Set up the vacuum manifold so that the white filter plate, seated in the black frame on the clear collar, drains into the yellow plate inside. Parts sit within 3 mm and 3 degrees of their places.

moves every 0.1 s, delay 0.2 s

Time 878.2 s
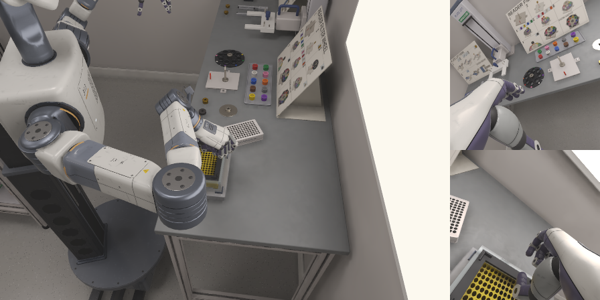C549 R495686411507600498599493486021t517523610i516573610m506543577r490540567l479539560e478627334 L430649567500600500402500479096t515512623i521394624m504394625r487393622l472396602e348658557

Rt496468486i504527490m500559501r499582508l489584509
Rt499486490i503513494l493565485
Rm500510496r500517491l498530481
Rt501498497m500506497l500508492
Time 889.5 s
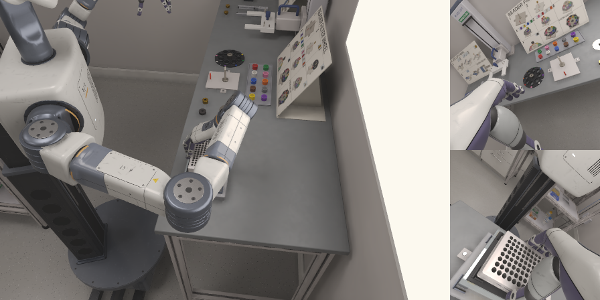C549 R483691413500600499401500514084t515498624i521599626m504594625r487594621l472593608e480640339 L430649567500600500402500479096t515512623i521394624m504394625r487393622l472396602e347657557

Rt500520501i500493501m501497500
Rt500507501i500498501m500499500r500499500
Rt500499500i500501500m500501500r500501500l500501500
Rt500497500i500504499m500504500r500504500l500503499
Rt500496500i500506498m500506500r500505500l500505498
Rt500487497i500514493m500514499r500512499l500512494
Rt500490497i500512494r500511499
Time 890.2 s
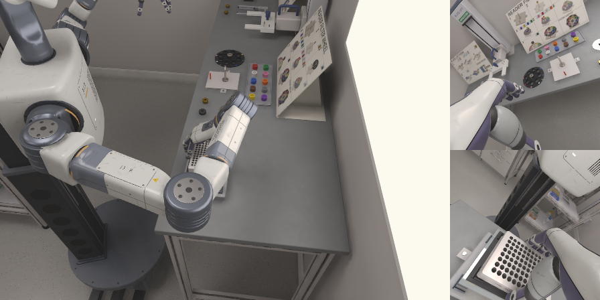C549 R483691413500600499401500514088t515495624i521601626m504595625r487595622l473593608e480640339 L430650567500600500402500479096t515512623i521394624m504394625r487393622l472396602e347657557

Ri500508496r500509499
Rt500499499i500499500m500502499r500504499l499504498
Ri500499500l499503498
R500499500
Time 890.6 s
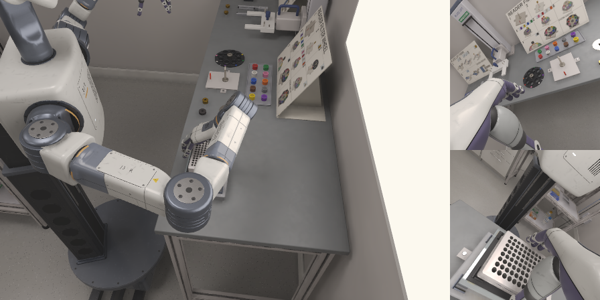C549 R483691413500600499401500514096t515485621i521610623m504609624r487608621l472605602e480641339 L430650567500600500402500479096t515512623i521394624m504394625r487393622l472396602e347657557

R500491500e500492498
R500480500l500501499
R500467500
R499457500
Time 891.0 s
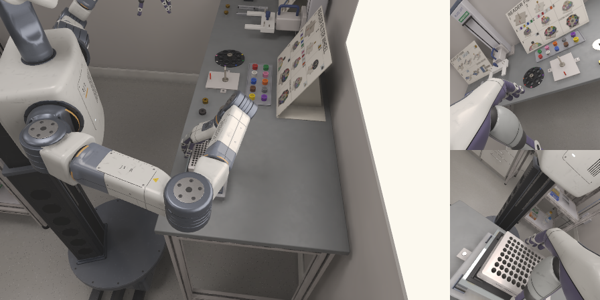C549 R483690413500600499401500514096t515485621i520605624m504609624r487610620l472606601e480639339 L430650567500600500402500479096t515512623i521394624m504394625r487393622l472396602e347657557

R500452500l500501499e500476501
R500453500l499503498
R500460500l500501499
R500468500
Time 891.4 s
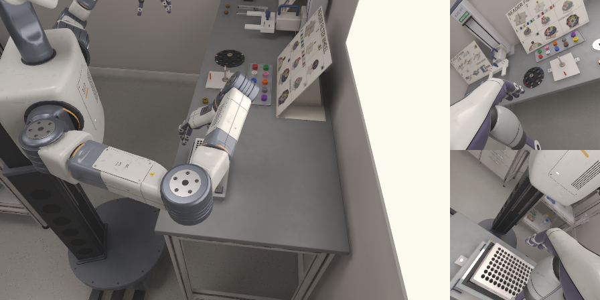C549 R483673413500600499401500514096t515485621i520605624m504609624r487610620l473604603e480632339 L430649567500600500402500479096t515512623i521394624m504394625r487393622l472396602e347657557

R501476500
R500484500
R500492500
Rl499504498
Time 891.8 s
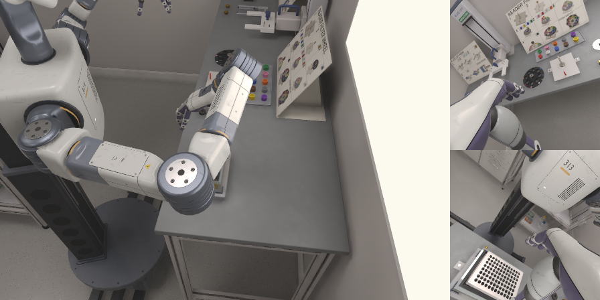C549 R483659413500600499401500514096t515485621i520605624m504609624r487610620l474602604e481625340 L430650567500600500402500479096t515512623i521394624m504394625r487393622l472396602e347657557

R500500500
R500500500l499503498
Rl499504498
hold
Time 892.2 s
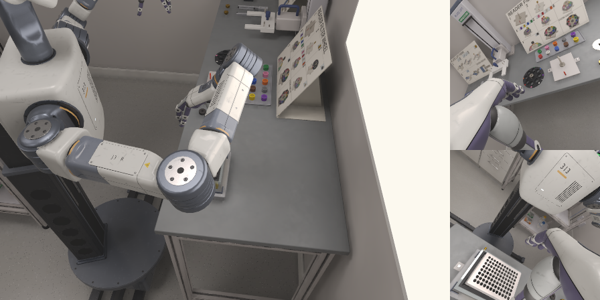C549 R483657413500600499401500514096t515485621i520605625m504609624r487610620l473604602e481624340 L430650567500600500402500479096t515512623i521394624m504394625r487393622l472396602e347657557

hold
hold
hold
hold
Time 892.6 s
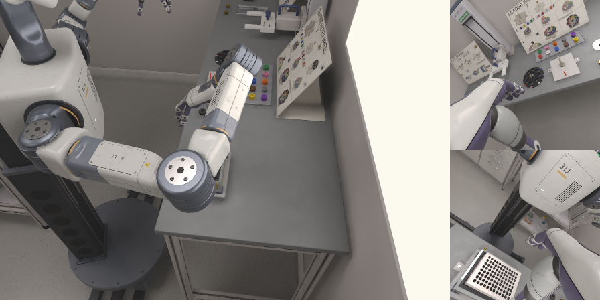C549 R483656413500600499401500514096t515485621i520605624m504609624r487610620l472607600e481624340 L430649567500600500402500479096t515512623i521394624m504394625r487393622l472396602e347657557

hold
hold
hold
hold
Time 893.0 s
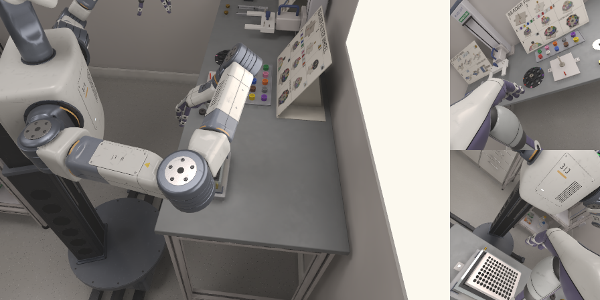C549 R483657413500600499401500514096t515485621i520605624m504609624r487610620l472608600e481624340 L430649567500600500402500479096t515512623i521394624m504394625r487393622l472396602e347657557

hold
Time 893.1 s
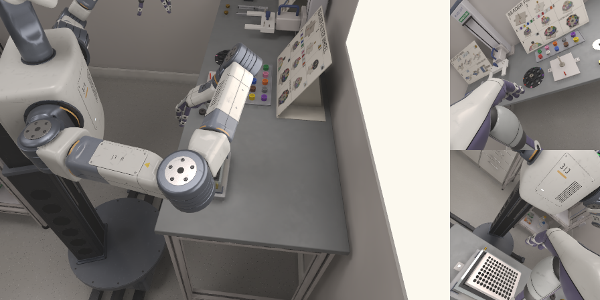C549 R483657413500600499401500514096t515485621i520605624m504609624r487610620l472608600e481624340 L430649567500600500402500479096t515512623i521394624m504394625r487393622l472396602e347657557

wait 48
Ri501504498
hold
hold
Ri500505498
hold
Ri500504498
Ri500502499
hold
Ri500502499
hold
hold
hold
hold
hold
hold
hold
hold
hold
hold
hold
hold
hold
hold
hold
hold
hold
hold
hold
hold
hold
hold
hold
hold
hold
hold
hold
hold
hold
hold
Ri500505498
hold
hold
hold
hold
hold
Ri500502499
hold
hold
hold
hold
hold
hold
hold
hold
hold
hold
hold
hold
hold
hold
hold
hold
hold
hold
hold
hold
hold
hold
hold
hold
hold
hold
hold
hold
hold
hold
hold
hold
hold
hold
hold
hold
hold
hold
hold
hold
hold
hold
hold
hold
hold
done
